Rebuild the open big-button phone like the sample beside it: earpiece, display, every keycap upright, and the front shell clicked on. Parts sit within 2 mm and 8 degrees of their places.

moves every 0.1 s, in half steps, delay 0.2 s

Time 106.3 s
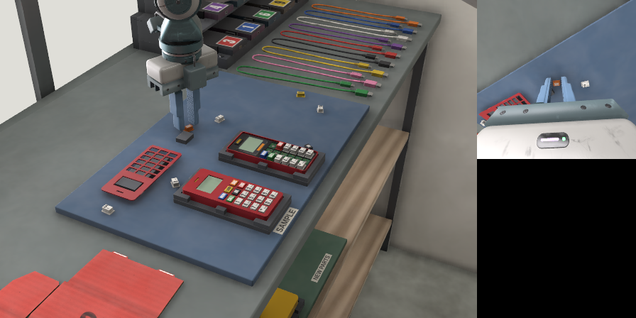C534 R477630473502600501578498562019e561548471

R500500500500500500490
hold
hold
R500500500500500500495
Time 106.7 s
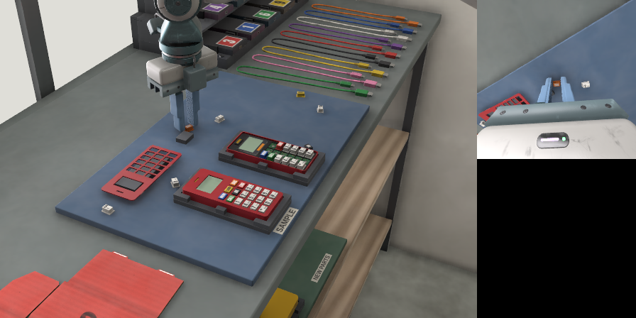C534 R477631473502600501578498562013e560548471

hold
hold
R500500500500500500504
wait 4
R500490500498500502500
R502478500498504502500
R508466498498522502500
R516464491500546500500
R531462482500576500500
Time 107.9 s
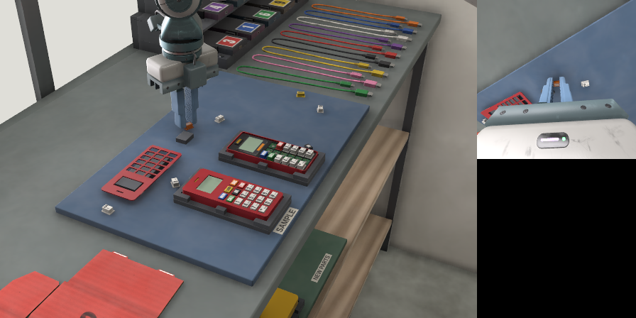C534 R477629473501600500579499561012e561547471

R547466473500598500500
R558478469500610498500e541428486
R560492467498612498500e537434482
R560500467498612498500e533438474
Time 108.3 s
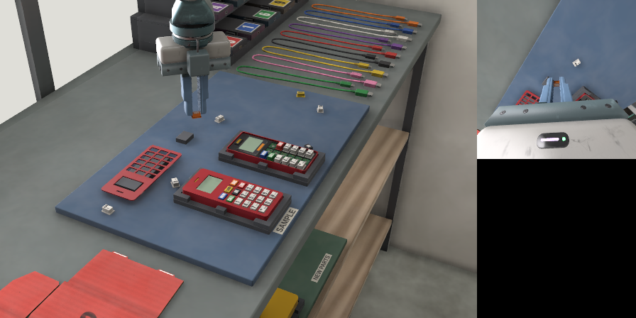C534 R482621470500600500598500518012e566535469

R560500467498612500500e530436466
R560500465500614500500e528440458
R560500465500614498500
R560500467498612498500
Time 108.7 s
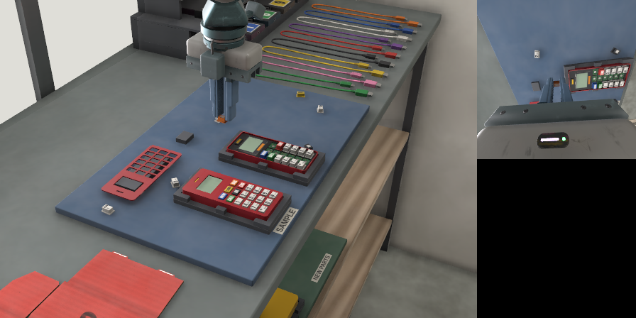C534 R495620463500600500581500442012e574522464

R558500469498612498500
R554504471500612500500
R547510473500606500500
R531514482500580500500
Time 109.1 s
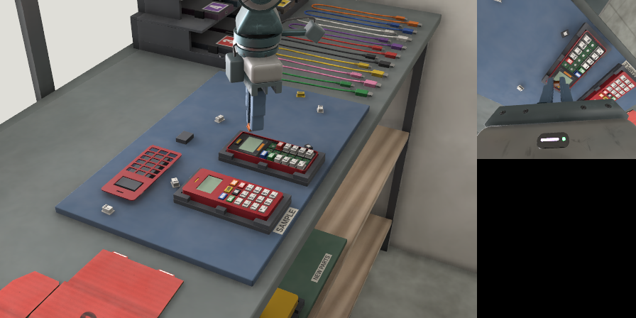C534 R507620456500600500515500401012e579511454

R516516491498552498500
R506514498498524498500
R502510500500508500500
hold
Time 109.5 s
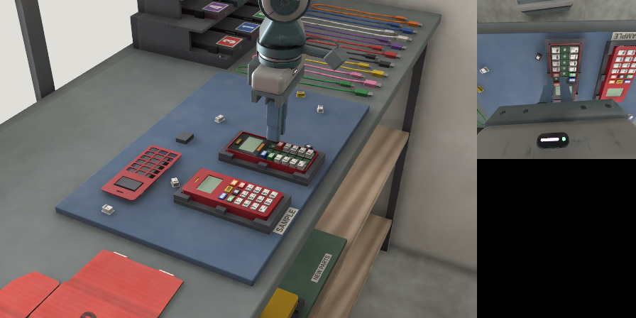C534 R514623452500600500457500410012e580506446

hold
hold
hold
hold
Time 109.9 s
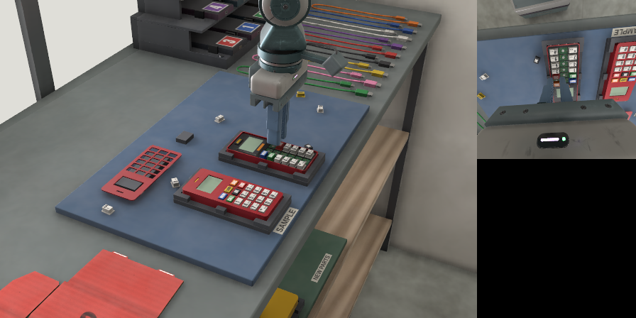C534 R514624452500600500454500411012e580506446

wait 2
R500502500
R502506500
R502506500
R500504500
R500502500
R500502500
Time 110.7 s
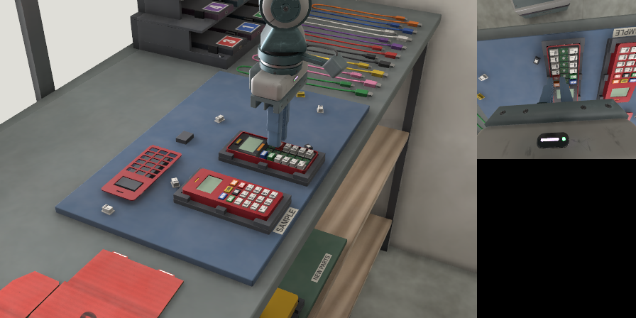C534 R514625452500600500454500411012e579507446

R500502500
hold
hold
hold
